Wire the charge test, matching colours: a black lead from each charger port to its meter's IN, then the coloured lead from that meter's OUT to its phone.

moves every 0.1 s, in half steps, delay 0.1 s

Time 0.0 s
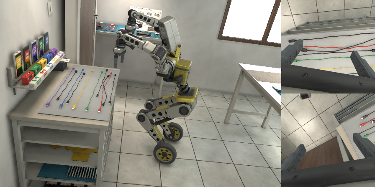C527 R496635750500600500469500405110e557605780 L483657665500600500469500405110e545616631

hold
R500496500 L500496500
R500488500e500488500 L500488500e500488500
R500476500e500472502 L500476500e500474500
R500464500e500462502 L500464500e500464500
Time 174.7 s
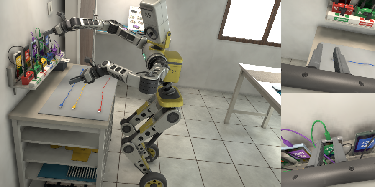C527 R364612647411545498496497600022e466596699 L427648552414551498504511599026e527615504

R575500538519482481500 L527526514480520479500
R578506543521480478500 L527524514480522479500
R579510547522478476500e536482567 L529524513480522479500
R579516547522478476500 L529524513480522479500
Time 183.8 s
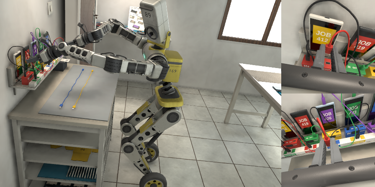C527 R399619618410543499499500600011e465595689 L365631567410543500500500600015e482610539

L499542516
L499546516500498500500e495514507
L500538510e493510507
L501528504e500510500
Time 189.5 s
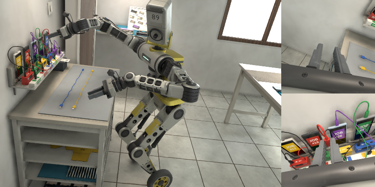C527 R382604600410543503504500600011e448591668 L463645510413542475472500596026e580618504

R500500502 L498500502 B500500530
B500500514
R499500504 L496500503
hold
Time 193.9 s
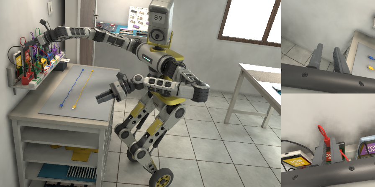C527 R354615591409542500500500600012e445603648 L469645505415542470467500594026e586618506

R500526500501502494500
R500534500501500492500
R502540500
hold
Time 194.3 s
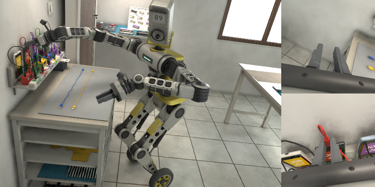C527 R354615591409541500500501600012e445604649 L470645505414542470467500594026e586618506

R500538500
R500528500
R500518500500502490500
R500510500501502494500
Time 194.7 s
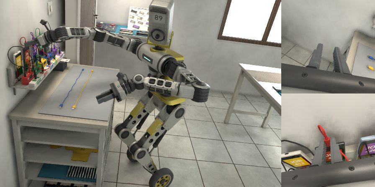C527 R354615591409542500500500600012e445603648 L469645505415542470467500594026e586618506

R500504500
R500502500
R500502500500500498500
hold
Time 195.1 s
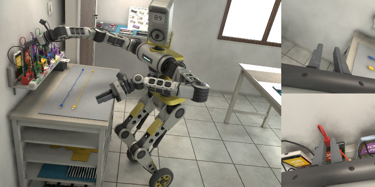C527 R354615591410543501501500600012e446603647 L469645505415542470467500594026e586618506

hold
R500502500500500500511
hold
hold
hold
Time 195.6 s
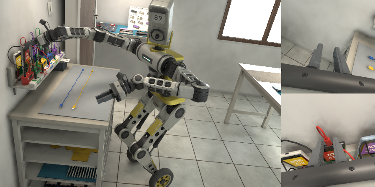C527 R354615590410543500500500600022e446603648 L469645505415542470467500594026e586618506

R504500501 L500502500500502498500
R513494502 L502506498499502496500
R529486501502498498500 L504510497496506490500
R545478500506496499500 L503514495495510485500
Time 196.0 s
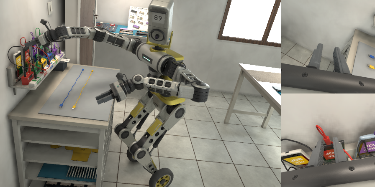C527 R356615591410543501501500600023e445603649 L469646505415544471468502595026e586618506

R551478501512492498500 L505518493495510483500
R551486501519486495500 L505522493495512481500
R551492503525482494500 L507520495494514479500
R552498505530480495500 L507520493494512479500
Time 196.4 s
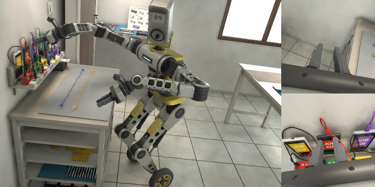C527 R368611591411546497490486598023e445597658 L471650503421557477480510597026e586617506

R552504507531480493500e503478532 L507522493492512479500
R550504508531480493500e505478528 L507522493492512479500
R550502506529478493500e504482526 L507522491494512479500
R552504507529478493500 L507522493494514479500
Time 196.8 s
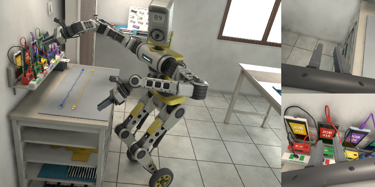C527 R380611592414551494473464590023e445592665 L472655502429568481491517598026e583615505

R550508508531478493500 L507520493492514479500
R542514507531480493500 L509520490492512479500
R532526507529480493500 L509520490494512479500
R524538508529478493500 L507520493494512479500
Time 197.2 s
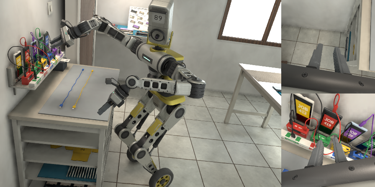C527 R389614594418557493457447573023e446591669 L474660500439578485504523597026e580613505

R516546509531478493500 L507520493494512479500
R512552508531480493500 L509522490494512479500
R512554508529480493500 L509522490494512479500
R512552508529478493500 L509520490492512479500
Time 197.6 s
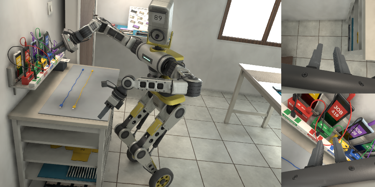C527 R392624596421562494446436554023e445592670 L476664498449585486516525596026e576612505

R512552510529478493500 L509518490492512479500
R512552510529480493500 L509520490494512479500
R512552508532478495500 L509520490494512479500
R510552509532478495500 L509518490492512479500e472486503
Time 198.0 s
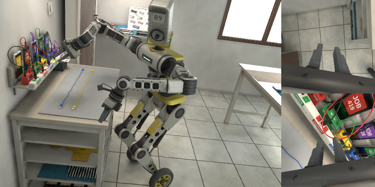C527 R395635598426567496435429528023e444595672 L478668496463592486529526592026e571611505

R510550510529480493500 L509518490492514479500
R512550510529480493500 L509518490494514479500
R512552510531478493500e499504494 L509520490494512479500
R512552510531478493500 L509518490492512479500
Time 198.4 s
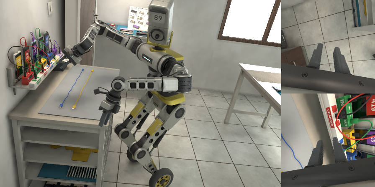C527 R397647600429571500429429500023e443597671 L480672494477596485543524587026e565609505

R512550510529478493500 L509518492494512479500
R512550510529478493500 L509518492494512479500
R510550510529480493500 L507520493492512479500
R512552510529482491500 L507520493492512479500
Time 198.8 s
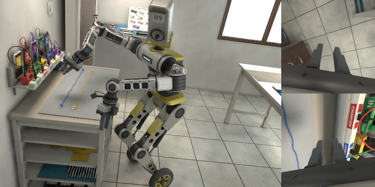C527 R400658602432574505428436472023e442599669 L481676492491598482554520581026e558609506

R512552510526484485500 L507518495494512479500
R514552510523486478500 L505518495494512479500
R510552510522488474500 L505520495494514479500
R504552511522490472500 L505520495494514479500
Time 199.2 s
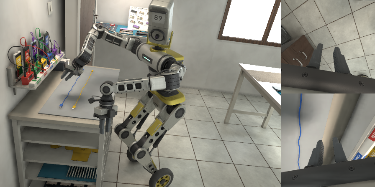C527 R403671605444581514425456450023e441604665 L483681491507597477566513574026e549609508

R496548511521492470500 L505518495493512481500
R487546508521492470500 L506518497493512481500
R481544507521492470500 L506518497494512479500
R479540508520492472500 L505516495494512479500
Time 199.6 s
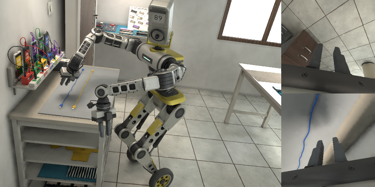C527 R400682607462589525421483441023e441611659 L484685490519594471574505567026e542611510

R481532507516494477500 L505514495495510485500
R487522504511496484500 L504510497496508490500
R494512501507498491500 L502506498497504494500
R498504500
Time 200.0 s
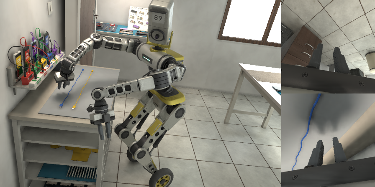C527 R397687608473591532422499437023e441616654 L485687489525591467578501562026e539612511

hold
hold
B500500497
B500500489
B500500477
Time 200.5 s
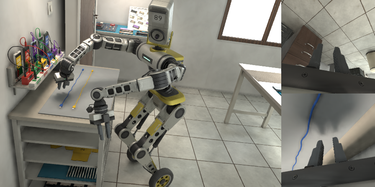C527 R397687609474591533422500438023e441617653 L484687490526591467579500561026e538612512

R498502502 L498500502 B500500464
R499502504 B500500453
L498500502 B500500445
L498498500 B500500437
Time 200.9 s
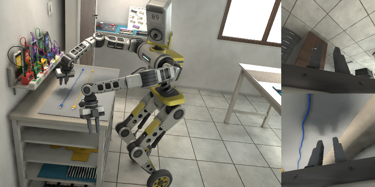C527 R395687632479591536414500450023e446617669 L464687501520591463587500549026e520612515

B500500431
R500500502 L498500502 B500500427
B500500425
B500500425
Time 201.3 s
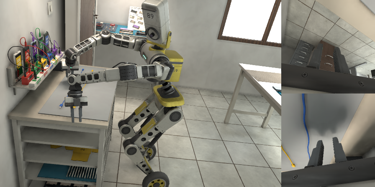C527 R399687667487591540405500470023e457616692 L437687524512591460596500529026e495612526

B500500427
B500500431
B500500438
B500500446
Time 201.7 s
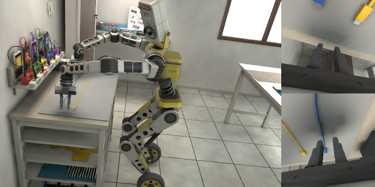C527 R410687699496591542400500491023e472616711 L417687551503591458600500508026e473612540

R500498498 L500500498 B500500455
B500500465
L502500498 B500500477
R500500498 B500500489
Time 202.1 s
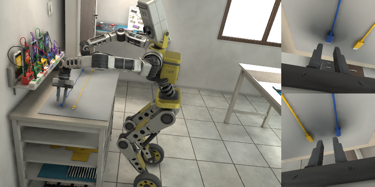C527 R418687713500591542400500502023e480616719 L409687566499591458600500497026e465612548

R497500496 L501500496
hold
hold
hold
